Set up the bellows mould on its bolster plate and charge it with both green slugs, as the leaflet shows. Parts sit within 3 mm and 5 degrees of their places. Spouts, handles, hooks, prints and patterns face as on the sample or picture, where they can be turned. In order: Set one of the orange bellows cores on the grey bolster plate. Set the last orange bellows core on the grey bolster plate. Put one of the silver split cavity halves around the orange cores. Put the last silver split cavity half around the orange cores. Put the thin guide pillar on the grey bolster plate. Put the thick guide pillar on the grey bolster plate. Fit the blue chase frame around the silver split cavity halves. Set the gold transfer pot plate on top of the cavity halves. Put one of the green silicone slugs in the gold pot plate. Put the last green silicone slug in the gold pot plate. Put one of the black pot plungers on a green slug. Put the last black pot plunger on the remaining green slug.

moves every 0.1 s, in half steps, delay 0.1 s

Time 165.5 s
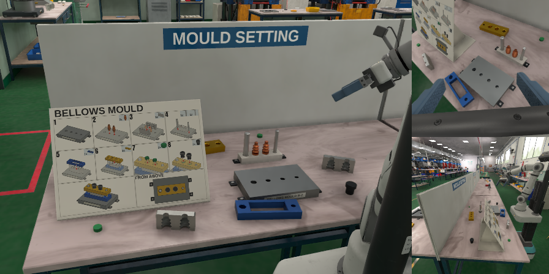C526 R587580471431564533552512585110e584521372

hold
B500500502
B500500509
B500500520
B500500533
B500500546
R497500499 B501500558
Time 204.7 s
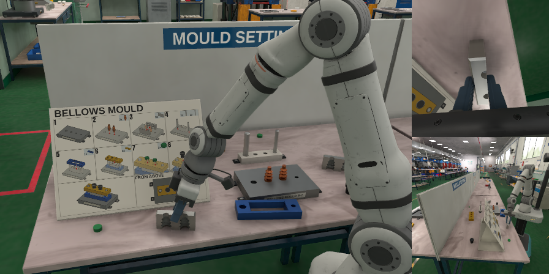C526 R481652434467594502495500400020e552526400

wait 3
R500490500
R503478501
R509456507501508502500
R519442512501518502500
R529440517500526500500
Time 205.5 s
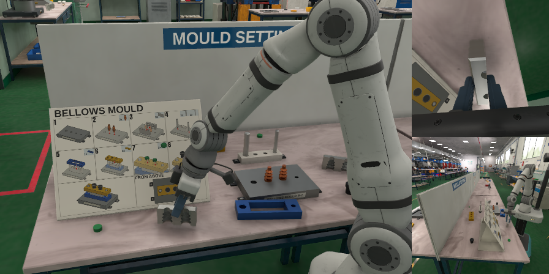C526 R482647435467594503491500400020e555525399

R533454520500534500500
R533468522500538500500
R533476520501538502500
R533478520501538502500
R533480520500538500500
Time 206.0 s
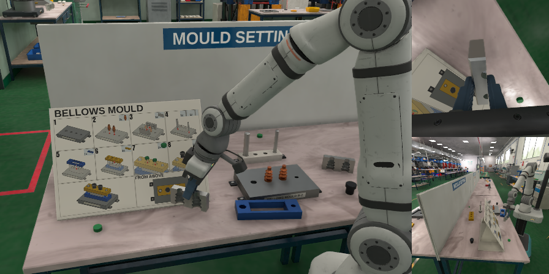C526 R491638441469594513460500408020e565521393

R534484520500538500500
R534486520500538500500
R534486520500540500500
R533484520500540500500
R534486520501538502500
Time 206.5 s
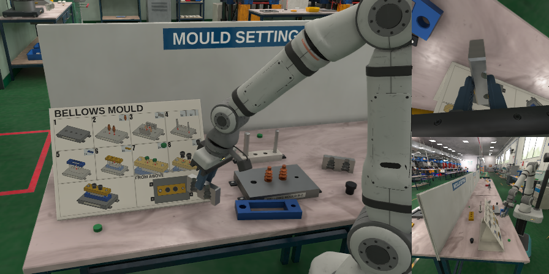C526 R500635446476594523431500428020e570520390

R536488519501538502500
R536490519500538500500
R534490520500538500500
R534490520500538500500
R536490519500540500500
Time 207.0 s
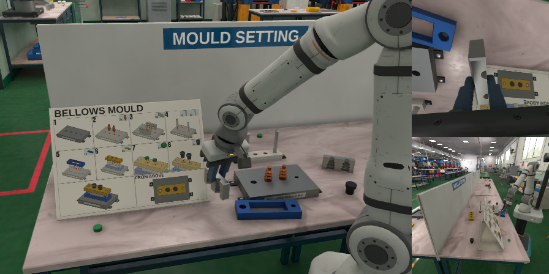C526 R509633452485594531410500455020e574519388

R538490518500540500500
R536490519500538500500
R536492517500538500500
R536492519500538500500
R536492519500538500500
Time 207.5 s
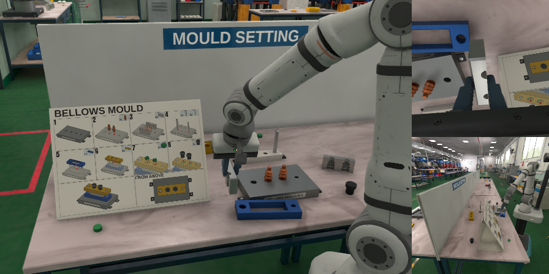C526 R518632457497594534401500490020e575519388

R536490517502538499500
R536490517502538499500
R536490517500538500500
R538492517500538500500
R538492517500538500500
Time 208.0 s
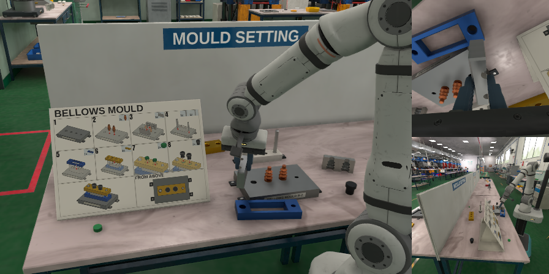C526 R528630462509594533403500525020e575519389

R536494517500538500500
R536494517500538500500
R536494517502538499500
R535494515502538499500
R535496515500538500500
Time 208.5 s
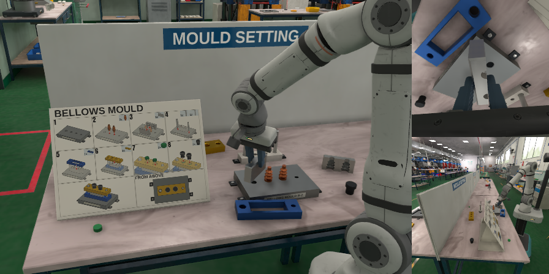C526 R537629466520594528417500556020e574519391

R535496515500538500500
R535498515500538500500
R535500515502538499500
R536502517502538499500
R535504515500538500500
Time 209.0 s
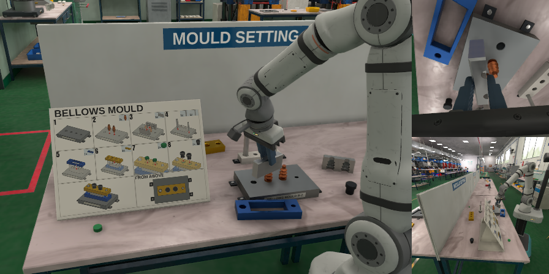C526 R547630470528594520442500581020e573520396

R535510515500538500500
R535516515499536498500
R533528516499532498500
R531538515500528500500
R520536510500518500500
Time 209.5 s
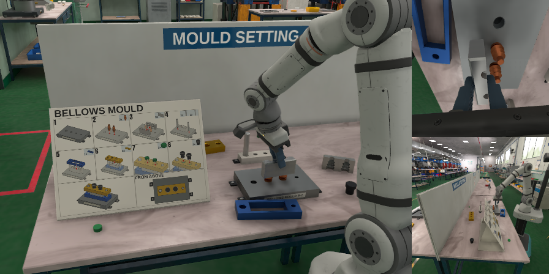C526 R556636475534594509471501596020e571522404

R508524504
R502508499
R499500498
hold
hold
hold
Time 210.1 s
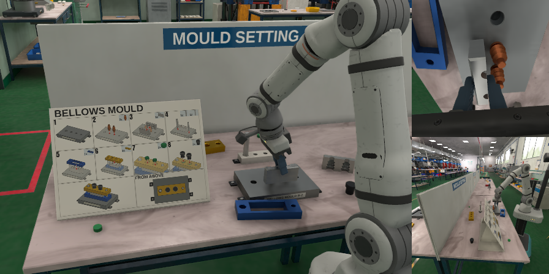C526 R558641476534594508476501597020e569524409

R500502500
R501510502
R500514506
R497512510
R496506514
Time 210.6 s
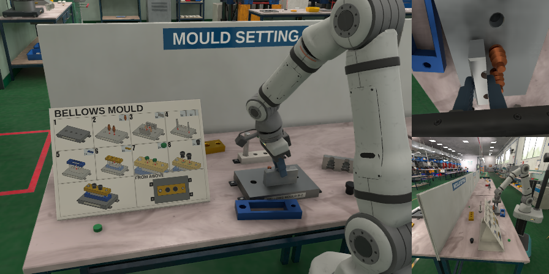C526 R558644476534594508476501597020e568525411

R495500517
R497496516
R496496512
R497496510
R498496507
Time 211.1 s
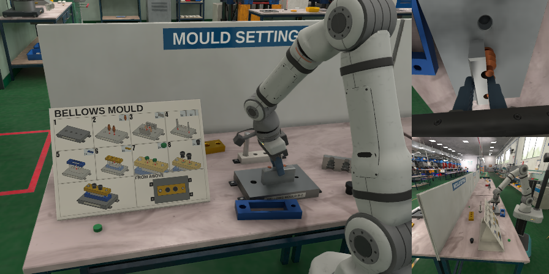C526 R557645480534594508476501597020e567526414

hold
hold
R500496500502500499500
hold
hold
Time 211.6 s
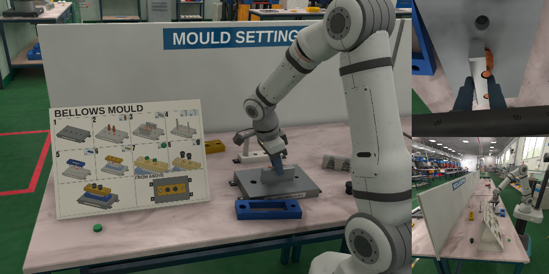C526 R557645481534594508476500597020e567526415

R500500500500500500512
hold
hold
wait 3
R500498500
R500490500
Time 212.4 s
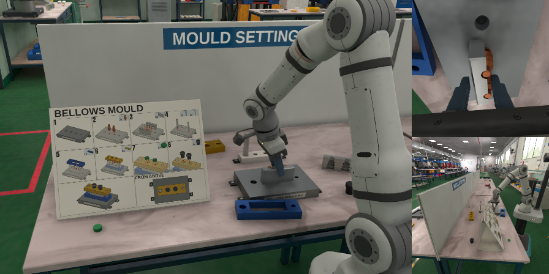C526 R557645481534594508476500597032e567526415

R500476500
R503452501
R508438504500498500540
R536452519500490500540
R566476536500478500540
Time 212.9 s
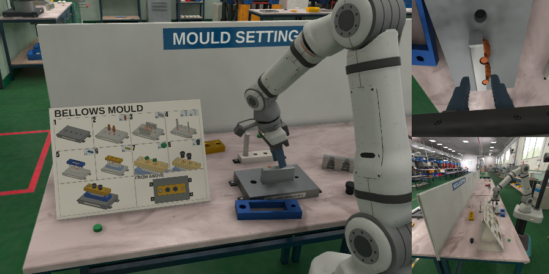C526 R557636481534594508476500597032e569524410

R575494544500468500540
R570502541500462500540
R566506538499460498540
R566506538501460497540
R564508539502460499533
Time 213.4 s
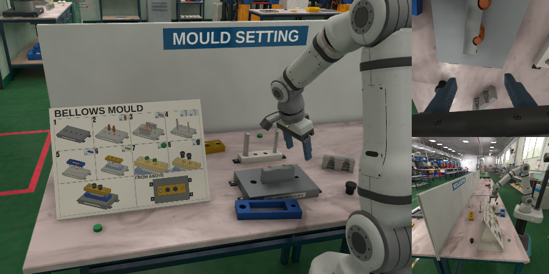C526 R574634491530594517450501586077e576523409

R564508539500460500500
R564508539500460500500
R564508537502460499500
R564510537502460499500
R564510537499460498500
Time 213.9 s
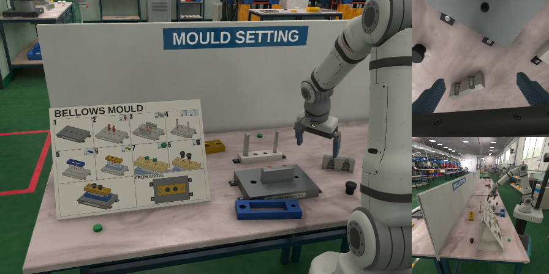C526 R591636501521594527422500563110e583524412

R564512537499460498500
R563512535499460498500
R563514535500466500500
R559516535500472500500
R542518523502482499500
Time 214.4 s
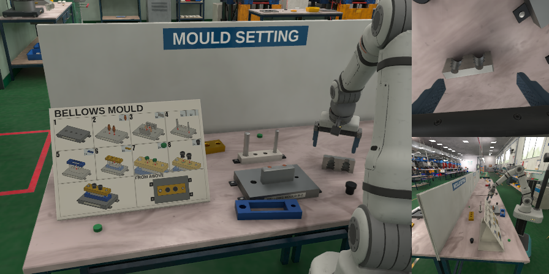C526 R608639511511594532405500533110e590527419

R524516513
R510508505
R503502503499500498500
hold
hold
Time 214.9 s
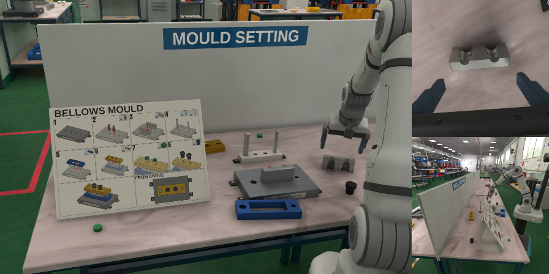C526 R614643514509594533403500525110e594529424

hold
hold
R500506500
R499514498
R499530498
R497542499
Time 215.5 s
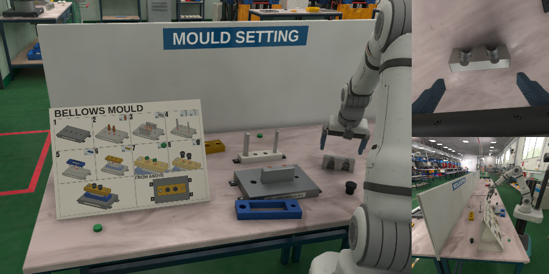C526 R614643514509594533403501525110e594529425

R498546501
R500538500
R500526500
R500516500500502500479
R500508500
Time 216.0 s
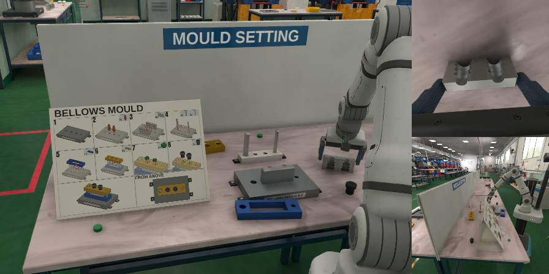C526 R614653514509594533403501525110e595533430

R500504500
hold
hold
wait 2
R500492500
R497482499
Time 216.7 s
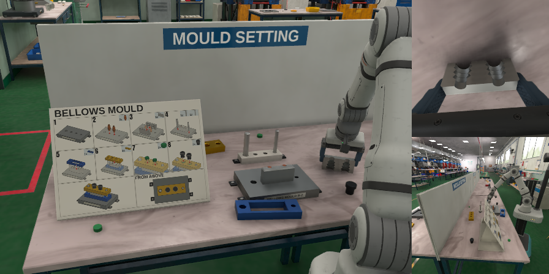C526 R614655514509594533403501526100e595533431

R492462496500498500500
R478446493500496500500
R452442483502490499500
R423452474500482500500
R406468467500478500500
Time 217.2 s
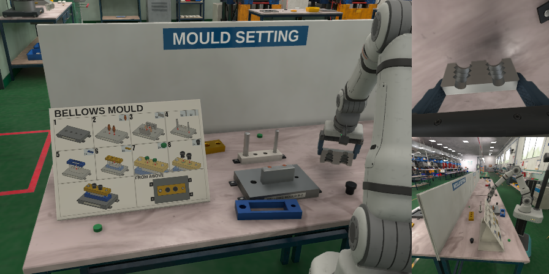C526 R609646513508594533402501522100e592529424

R401480467501476502500
R399488465501474502500
R399490465500472500500
R399494465500472500500
R399496465500474500500
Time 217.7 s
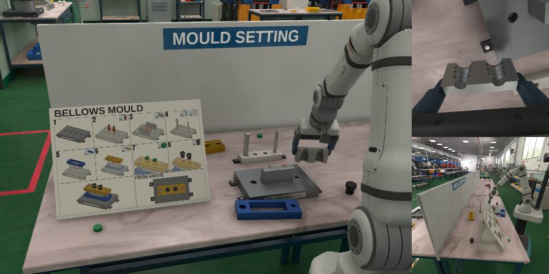C526 R584641504501594534400501500100e584524414

R401496465500474500500
R403498466500476500500
R418502471501482502500
R433504479501488502500
R457506485
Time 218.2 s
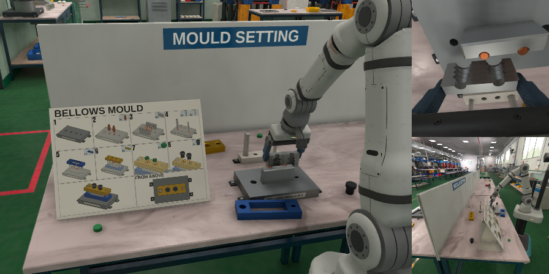C526 R559642496494594534402501479100e578523409

R475508490
hold
R497498499500498500500
hold
hold
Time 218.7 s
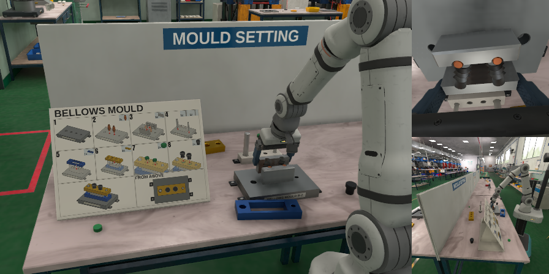C526 R552644493492594533403500476100e575523410

R501504497
R503510497498502501500
R502514493497502499500
R503512490
R503506484
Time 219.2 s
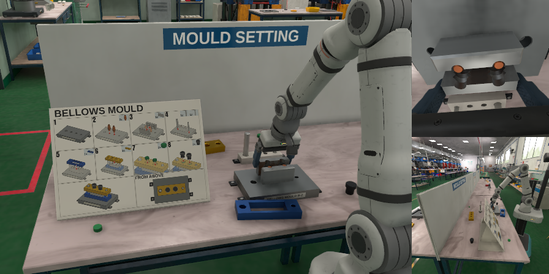C526 R553645493492594532403500477100e575524411

R504500482
R504496482
R504496486
R503498490
R503498490
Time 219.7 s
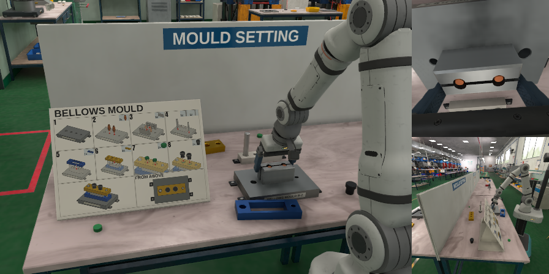C526 R554647489493594532403501477100e575523409

hold
hold
hold
hold
R500500500500500500510
hold
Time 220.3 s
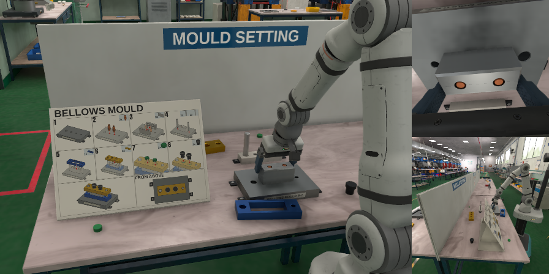C526 R554647488493594532403501477100e576523409

hold
hold
hold
R500490500
R500476500
R500452500
